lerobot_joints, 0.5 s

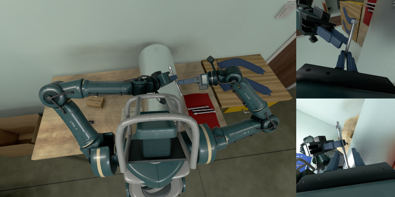R joints 100 82 -54 126 -39 63 33, 314 -170 1192, 26 86 -43, 51 -50 -70, 39. L joints 139 23 -93 119 81 -34 127, 337 -134 1199, 44 -80 -40, 23 54 -81, 8. Torso joints 305. Base. Camera -54 28 1728, 48 -5 -87, -11 -99 -1
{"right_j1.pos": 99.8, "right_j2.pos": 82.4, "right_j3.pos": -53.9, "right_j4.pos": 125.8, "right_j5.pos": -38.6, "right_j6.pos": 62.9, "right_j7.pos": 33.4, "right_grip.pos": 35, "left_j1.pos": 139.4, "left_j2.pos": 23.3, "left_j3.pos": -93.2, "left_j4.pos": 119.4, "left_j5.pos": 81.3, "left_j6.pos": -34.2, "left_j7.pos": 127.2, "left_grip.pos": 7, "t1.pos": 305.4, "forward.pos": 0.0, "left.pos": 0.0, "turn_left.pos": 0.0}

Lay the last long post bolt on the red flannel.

{"right_j1.pos": 99.0, "right_j2.pos": 79.7, "right_j3.pos": -54.8, "right_j4.pos": 128.0, "right_j5.pos": -42.4, "right_j6.pos": 59.2, "right_j7.pos": 36.2, "right_grip.pos": 35, "left_j1.pos": 139.4, "left_j2.pos": 23.3, "left_j3.pos": -93.2, "left_j4.pos": 119.5, "left_j5.pos": 81.3, "left_j6.pos": -34.2, "left_j7.pos": 127.2, "left_grip.pos": 0, "t1.pos": 305.4, "forward.pos": 0.0, "left.pos": 0.0, "turn_left.pos": 0.0}
